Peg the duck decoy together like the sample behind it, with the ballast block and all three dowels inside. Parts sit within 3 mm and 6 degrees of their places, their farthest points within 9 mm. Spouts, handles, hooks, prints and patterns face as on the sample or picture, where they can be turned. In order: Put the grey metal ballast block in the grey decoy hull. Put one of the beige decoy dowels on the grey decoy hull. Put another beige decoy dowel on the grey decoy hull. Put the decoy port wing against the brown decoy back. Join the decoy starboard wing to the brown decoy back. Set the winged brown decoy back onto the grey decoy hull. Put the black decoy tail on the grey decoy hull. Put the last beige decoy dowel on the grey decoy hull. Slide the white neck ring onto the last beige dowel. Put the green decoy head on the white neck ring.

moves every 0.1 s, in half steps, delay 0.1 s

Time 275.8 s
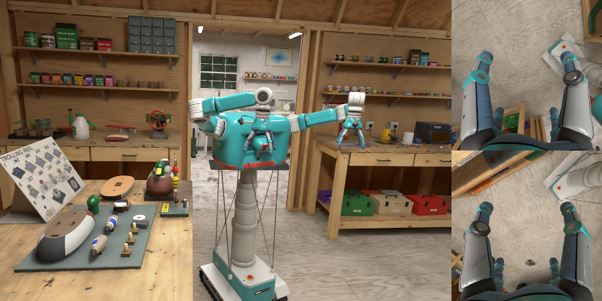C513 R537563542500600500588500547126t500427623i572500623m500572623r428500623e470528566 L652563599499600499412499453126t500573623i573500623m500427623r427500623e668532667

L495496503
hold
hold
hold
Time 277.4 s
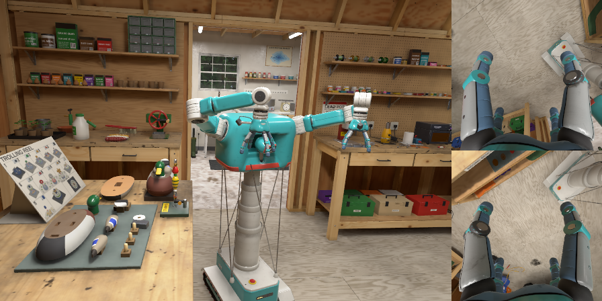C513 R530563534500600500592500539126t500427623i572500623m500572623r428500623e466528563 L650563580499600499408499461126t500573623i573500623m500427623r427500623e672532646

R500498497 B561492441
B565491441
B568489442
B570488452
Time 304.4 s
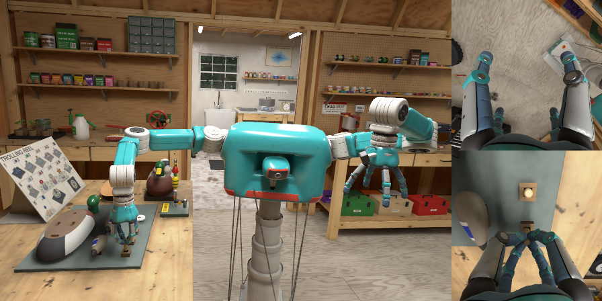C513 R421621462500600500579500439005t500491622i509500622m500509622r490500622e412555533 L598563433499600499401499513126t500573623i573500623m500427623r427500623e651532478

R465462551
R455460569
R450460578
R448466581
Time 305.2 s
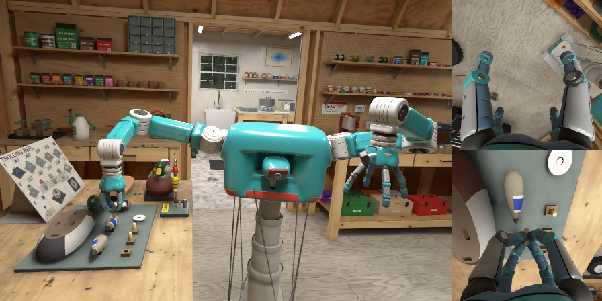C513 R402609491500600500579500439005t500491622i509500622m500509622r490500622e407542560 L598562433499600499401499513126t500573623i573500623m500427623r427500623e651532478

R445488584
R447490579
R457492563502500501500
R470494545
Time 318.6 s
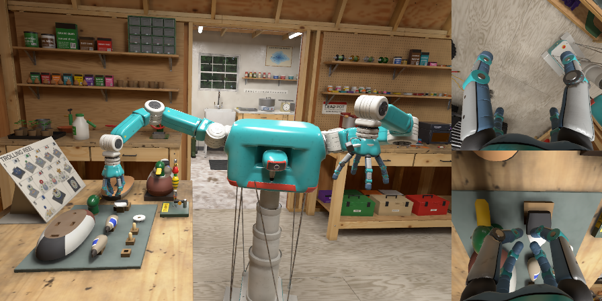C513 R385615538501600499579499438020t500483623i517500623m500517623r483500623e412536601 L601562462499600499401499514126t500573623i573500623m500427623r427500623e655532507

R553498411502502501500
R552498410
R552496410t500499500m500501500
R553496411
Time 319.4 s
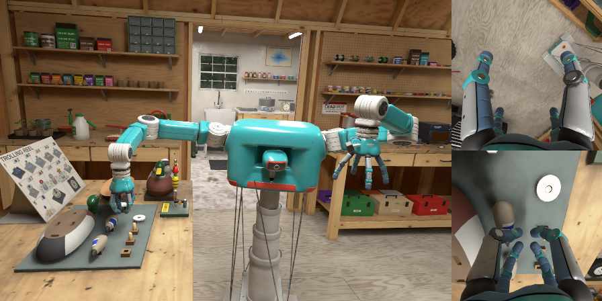C513 R409615496501600500578500438022t500482623i517500623m500518623r483500623e415551565 L601562462499600499401499514126t500573623i573500623m500427623r427500623e655532507

R549496416499500502500
R538496436
R526498456
R512498479
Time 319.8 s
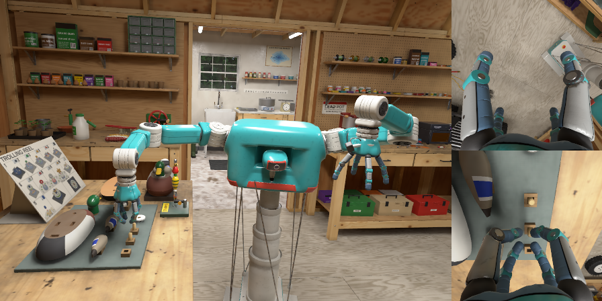C513 R418615481500600500578500438022t500482623i517500623m500518623r483500623e420554553 L601563462499600499401499514126t500573623i573500623m500427623r427500623e655532507

R506496492
hold
hold
hold
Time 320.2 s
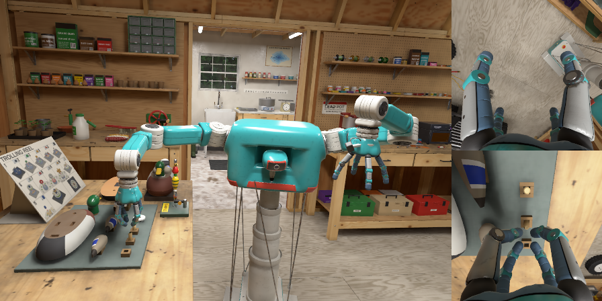C513 R420615478500600500578500438022t500482623i517500623m500518623r483500623e422555550 L601562462499600499401499514126t500573623i573500623m500427623r427500623e655532507

hold
hold
R500512503
R500528503
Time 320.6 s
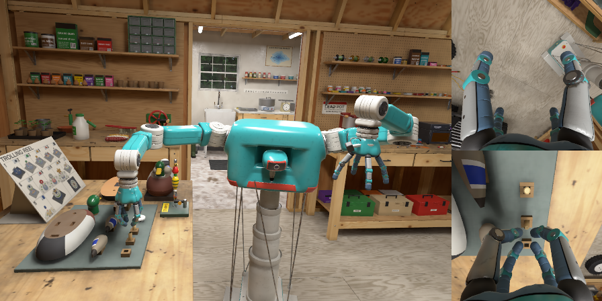C513 R420615478500600500578500438022t500482623i517500623m500518623r483500623e422555550 L601562462499600499401499514126t500573623i573500623m500427623r427500623e655532507

R500540503
R499542502t500504500i496500500m500497500r505500500
R500534503t500505500i495500500m500496500r506500500
R502522501i495500500m500496500
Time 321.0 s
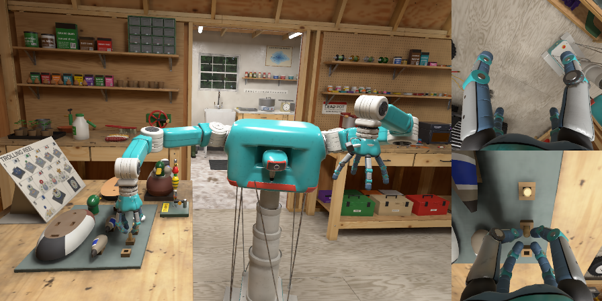C513 R420624478500600500578500438019t500484623i516500623m500517623r485500624e423559550 L601563462499600499401499514126t500573623i573500623m500427623r427500623e655532507

R500510503t500505500i495500500m500495500r505500499
Rt500504500m500495500
R500496500t500502499i496500498m500496499r505500498
Rt500509494i484500490m500486491r516500490
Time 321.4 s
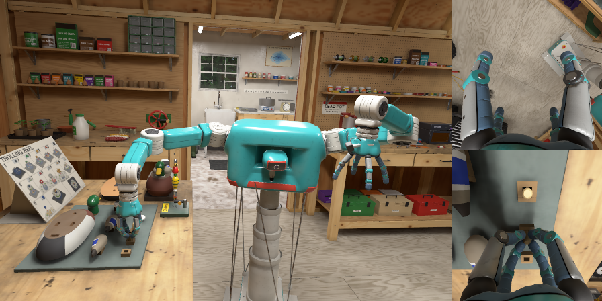C513 R420627479500600500578500438010t500489623i512500624m500512623r489500623e423560550 L601562462499600499401499514126t500573623i573500623m500427623r427500623e655532507

Rt500516488i474500481m500476482r526500481
Rt500519487i472500478m500474479r529500477
Rm500475481r528500478
Rr528500479
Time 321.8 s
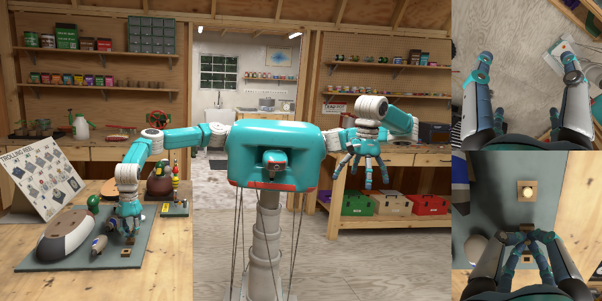C513 R420627478500600500578500438005t500491621i510500622m500510621r491500622e423560550 L601562462499600499401499514126t500573623i573500623m500427623r427500623e655532507

Rt500517488i473500480
hold
R500494503
R500476503
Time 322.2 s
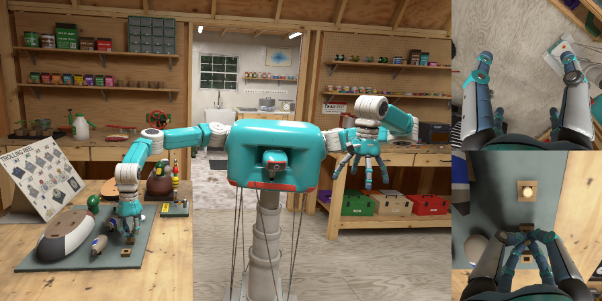C513 R420627478500600500578500438005t500491621i510500622m500510621r491500622e423560550 L601562462499600499401499514126t500573623i573500623m500427623r427500623e655532507

R498456506
R489446525
R477446549
R464450574
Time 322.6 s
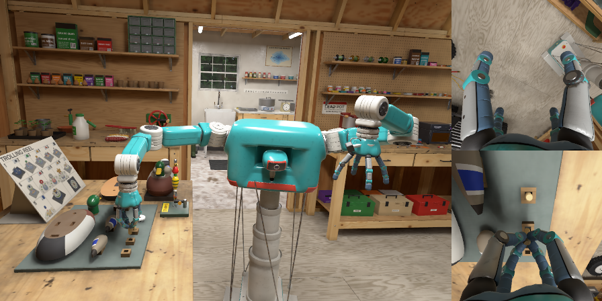C513 R417617483500600500578500438005t500491621i510500622m500510621r491500622e419554555 L601563462499600499401499514126t500573623i573500623m500427623r427500623e655532507

R457458589
R454468599
R452474601
R451480602
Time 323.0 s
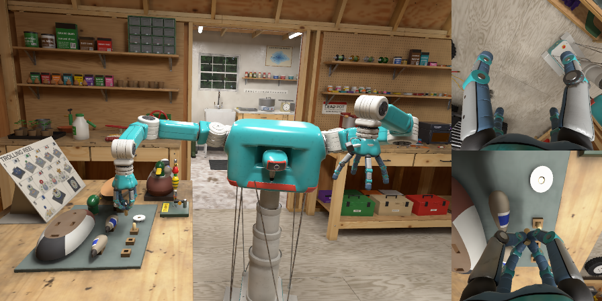C513 R409610500500600500578500437005t500491621i510500622m500510621r491500622e413549570 L601562462499600499401499514126t500573623i573500623m500427623r427500623e655532507

R451486602
R451492602
R451494602501500498500
R451496602
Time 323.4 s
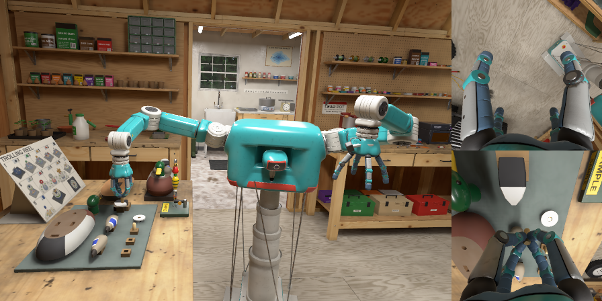C513 R397608525500600500578500438005t500491621i510500622m500510621r491500622e411539594 L601562462499600499401499514126t500573623i573500623m500427623r427500623e655532507

R451500602
R451502602
R451504602
R451506602e520474551
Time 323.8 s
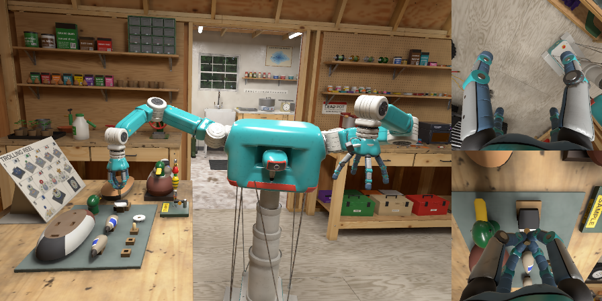C513 R386608547500600500578500438005t500491621i510500622m500510621r491500622e415530608 L601562462499600499401499514126t500573623i573500623m500427623r427500623e655532507

R452508601
R451510600
R451514600
R452518598
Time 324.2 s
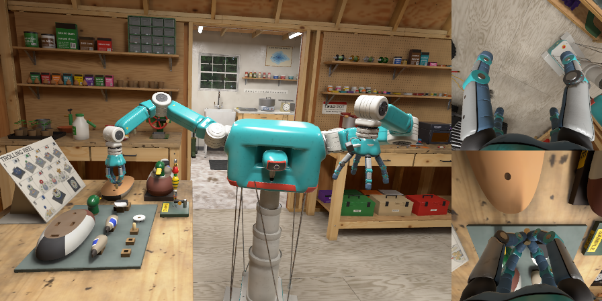C513 R377611566500600500578500438005t500491621i510500622m500510621r491500622e418527615 L601562462499600499401499514126t500573623i573500623m500427623r427500623e655532507

R455520595i473499479m500476482r528499478
R463518576
R476514550
R488508527
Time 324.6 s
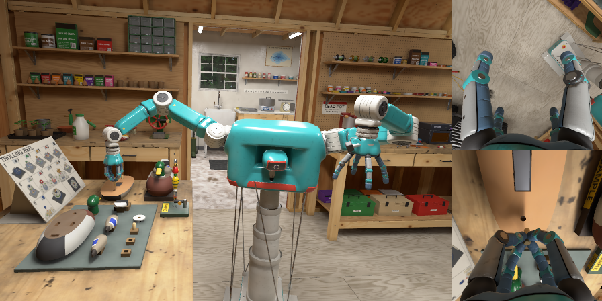C513 R368615585500600500578500438005t500491621i510500622m500510621r491500622e420526619 L601562462499600499401499514126t500573623i573500623m500427623r427500623e655532507

R495502512
R497500503
hold
hold
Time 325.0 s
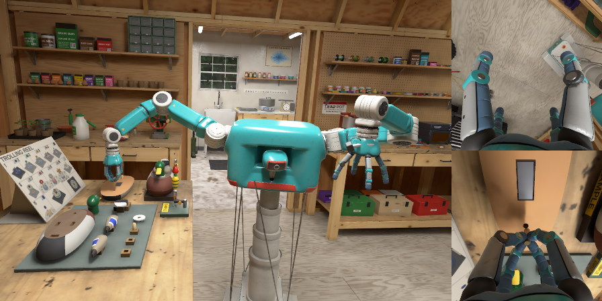C513 R367616586500600501578500438005t500491621i510500622m500510621r491500622e420526619 L601562462499600499401499514126t500573623i573500623m500427623r427500623e655532507

hold
hold
R499508502t500524480i464499466m500467469r537499464
R496520502497500500500t500527477i462499461m500464464r539499458
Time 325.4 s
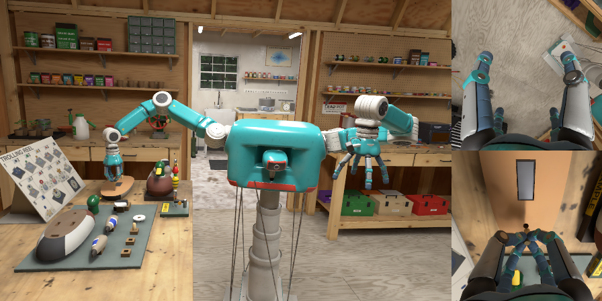C513 R367617586500600501578500438005t500491621i510500622m500509621r491500622e420526618 L601562462499600499401499514126t500573623i573500623m500427623r427500623e655532507

R496522502i462499460r539499458
R499518502498500499500i462499460r539499458
R502514501i462499460r539499458
R500512500m500464464r539499458
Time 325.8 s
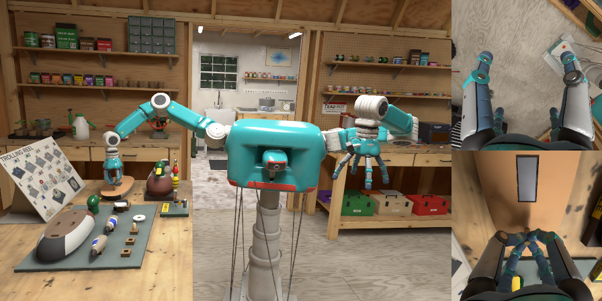C513 R366621586501600500578499438004t500491621i509500621m500509621r492500621e418528617 L601562462499600499401499514126t500573623i573500623m500427623r427500623e655532507

hold
R500502503
hold
hold
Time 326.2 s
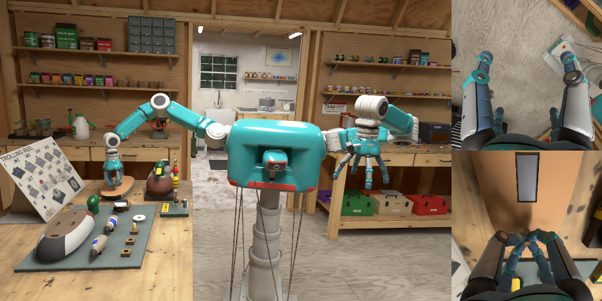C513 R366622586501600499578499438004t500491621i509500621m500509621r492500621e418528616 L601562462499600499401499514126t500573623i573500623m500427623r427500623e655532507

R499514502
R499524502
R502534501
R502542501t500527477m500464463r538500459
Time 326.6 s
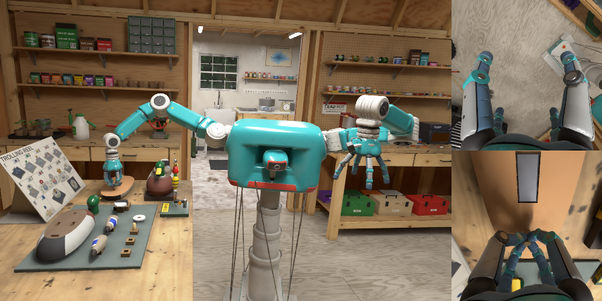C513 R366623586500600499578499438004t500491621i509500621m500509620r492500621e418529616 L602563462499600499401499514126t500573623i573500623m500427623r427500623e655532507

R502544501
R502540501
R502532501
hold
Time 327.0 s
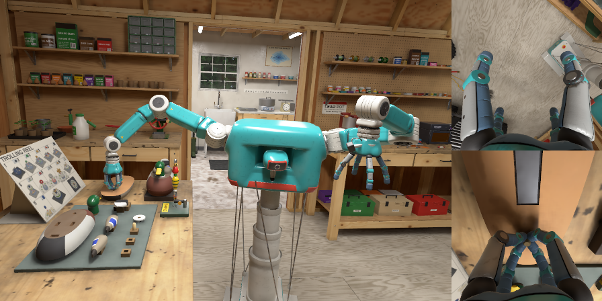C513 R366627586499600499578500438004t500491621i509500621m500509620r492500621e416530614 L602563462499600499401499514126t500573623i573500623m500427623r427500623e655532507

hold
R502514501t500515490i477500484m500478485r524500483
R500500503t500499500i499500500m500499500r501500500
R500498503t500499500i501500500m500501500r499500500
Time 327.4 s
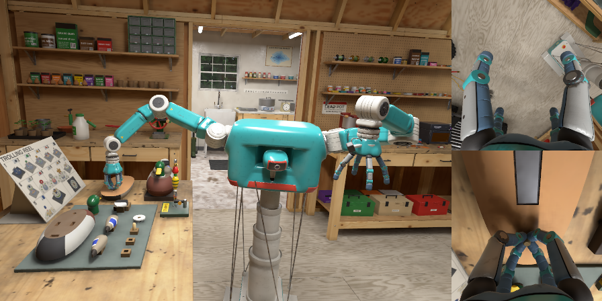C513 R366626586500600499578499438006t500490621i510500621m500510621r491500621e417530614 L601563462499600499401499514126t500573623i573500623m500427623r427500623e655532507

Rt500498500i502500500m500502500r498500500
Rt500497499i502500499m500502499r498500499
hold
Rm500501500
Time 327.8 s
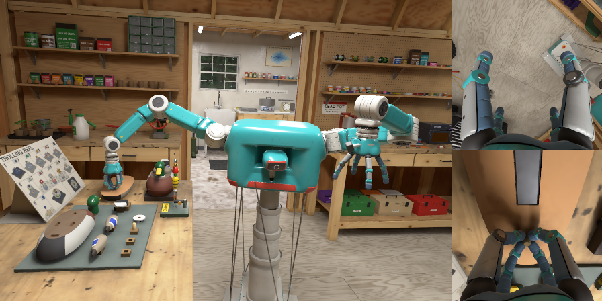C513 R366626586501600500578499438011t500488621i512500621m500512620r488500621e417530614 L601562462499600499401499514126t500573623i573500623m500427623r427500623e655532507

Rt500500501i501500500
Rt500501500
Rm500499500
hold
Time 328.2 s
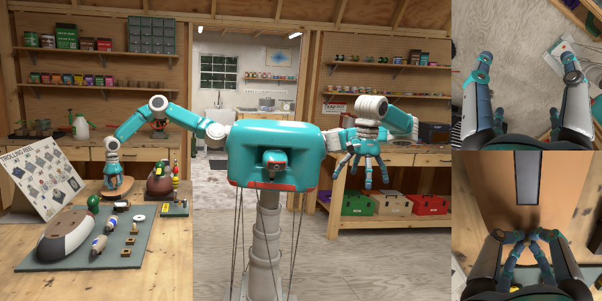C513 R366627586501600500578499438012t500487621i513500621m500513621r488500621e417530614 L601562462499600499401499514126t500573623i573500623m500427623r427500623e655532507

Rt500499501i502500501m500501501r497500501
R500494500t500497501i503500501m500503501r496500501
R500480500t500497501m500503501e504500514
R501464498t500497501i503500501m500503501r497500501e510492519
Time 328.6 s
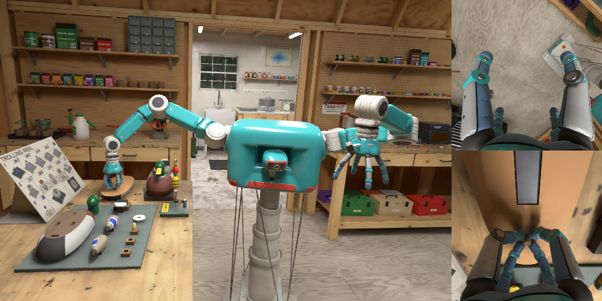C513 R366625586501600500578499438016t500485621i516500622m500515621r485500622e417530616 L601562462499600499401499514126t500573623i573500623m500427623r427500623e655532507

R510462485t500497501m500503501r497500501
R523468467t500497501i503500501m500503501r497500501
R536470441m500503501
R544468425t500496501i504500501m500504501r496500501
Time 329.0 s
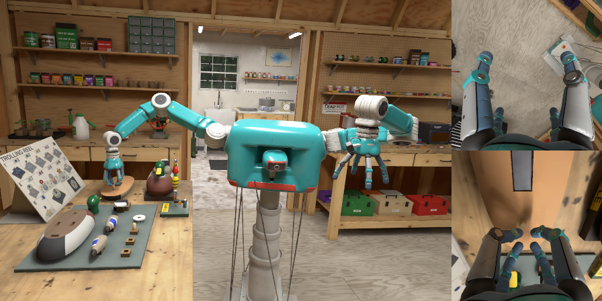C513 R369619581501600500578499438021t500482622i518500623m500517622r482500623e419528617 L601562462499600499401499514126t500573623i573500623m500427623r427500623e655532507

R551468417m500504501
R553472414t500495500i505500500m500505500r495500500
R552478413t500496500m500504500
R553484411500498500500t500497500i504500500m500504500r496500500
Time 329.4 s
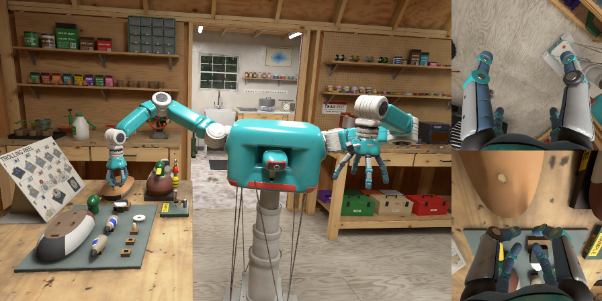C513 R382612560500600499578499438032t500477623i523500623m500522623r478500623e418527614 L601562462499600499401499514126t500573623i573500623m500427623r427500623e655532507

R552486413t500496500i504500500m500504500r496500500
R549488416t500496500i504500500m500504500r496500500
R541492432
R530494452r498500500
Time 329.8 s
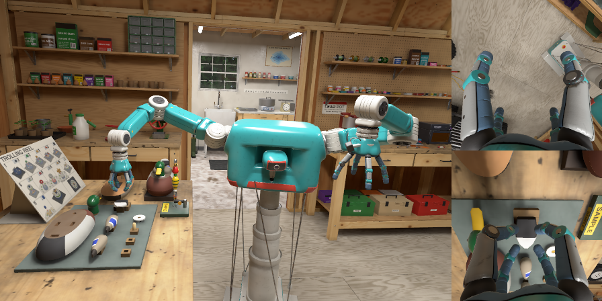C513 R392611542500600500579500438040t500473623i527500623m500527623r473500623e414532607 L601562462499600499401499514126t500573623i573500623m500427623r427500623e655532507

R515496476
hold
hold
hold
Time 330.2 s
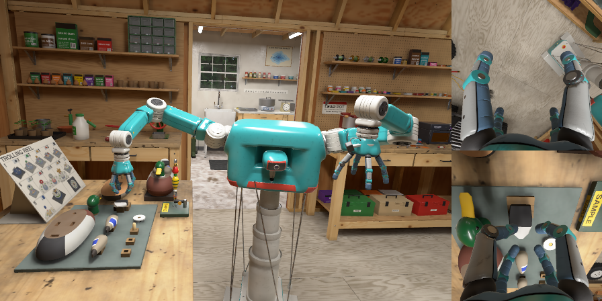C513 R394610539500600499579499438041t500472623i527500623m500527623r472500623e414533605 L601562462499600499401499514126t500573623i573500623m500427623r427500623e655532507

B503500500
B513500500
B527500501
B540500501
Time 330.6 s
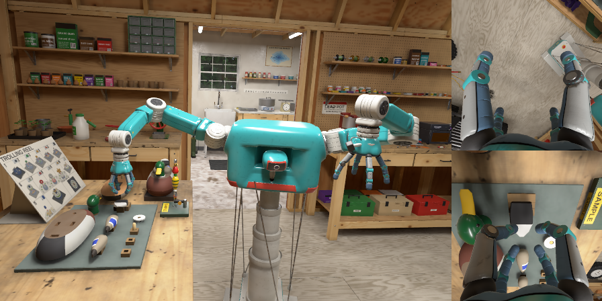C513 R393610536500600499579499438041t500472623i527500623m500527623r472500623e413533603 L601562459499600499401499514126t500573623i573500623m500427623r427500623e654532504

B549500502
B557500502
B561500503
B561500503
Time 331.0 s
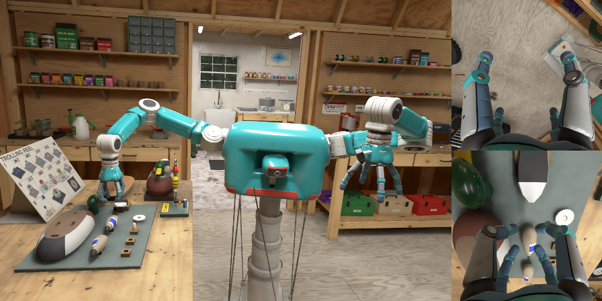C513 R390610513501600499579499438041t500472623i527500623m500527623r472500623e411533582 L598562436499600499401499514126t500573623i573500623m500427623r427500623e652532484

B557501502
B549501501
B538501499
B526501497
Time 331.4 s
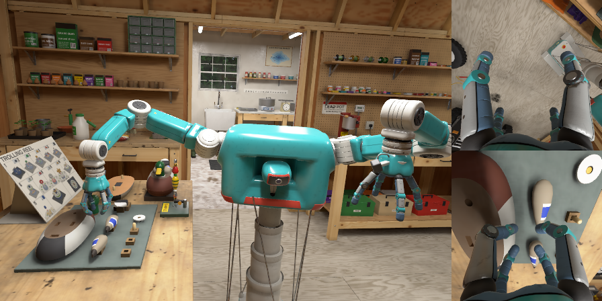C513 R388611487501600500580499439041t500472623i527500623m500527623r472500623e407533553 L596563412499600499401499512126t500573623i573500623m500427623r427500623e649532458

hold
hold
hold
hold
